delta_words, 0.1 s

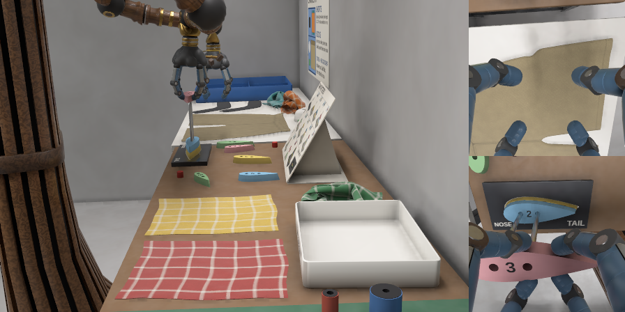R -180 281 1965, -9 100 1, -73 -6 -68, 44, tips 0 -38 177, 25 -5 176, -4 26 176, -36 6 177. L -94 324 2281, 0 100 0, -75 0 -66, 86, tips 0 53 179, 52 0 178, 0 -53 179, -52 0 178. Base. Camera 522, -1 26 97, 100 4 0

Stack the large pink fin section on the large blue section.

R down 6 tipaway 0 close 15t500513495i486516492m515486493r513483494 L right 0 tipaway 0 close 1t500500500i500500500m500500500r500500500
